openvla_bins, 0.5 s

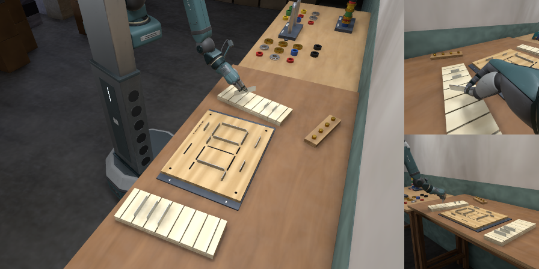R 176 -192 1253, 63 50 60, 19 64 -74, 0, tips 15 41 124, 17 53 125, 6 45 63. Base. Camera 769, 0 -75 -66

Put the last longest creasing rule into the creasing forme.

127 128 128 128 128 128 0 128 128 128 128 128 128 128 128 128 233 115 75
